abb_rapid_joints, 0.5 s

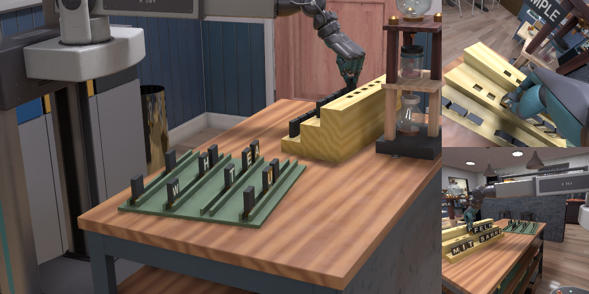R joints -17 86 176 -14 -55 35, 777 209 151, -4 9 -99, 98 -19 -6, 0, tips 15 39 122, 16 62 122, 7 32 70, -7 29 64, -17 31 56. Torso joints 700. Camera 1322 -1745 664, -42 85 -33, 90 42 -5
MoveAbsJ [-17.4,86.2,175.6,-14.3,-55.1,35.1], vmax, fine, tool0;
g_MoveTo 0.0;
Set_thumb [15.3,38.7,121.6];
Set_index [15.8,61.5,122.1];
Set_middle [7.2,31.8,70.5];
Set_ring [-7.5,29.0,63.7];
Set_little [-16.7,30.8,56.2];
Set_torso [699.5];

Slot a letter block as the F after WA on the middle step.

MoveAbsJ [-17.4,85.7,174.9,-14.5,-54.7,35.4], vmax, fine, tool0;
Set_thumb [16.3,52.7,116.6];
Set_index [17.8,47.3,118.3];
Set_middle [7.2,32.3,69.9];
Set_ring [-7.8,28.8,62.7];
Set_little [-16.2,30.8,57.3];
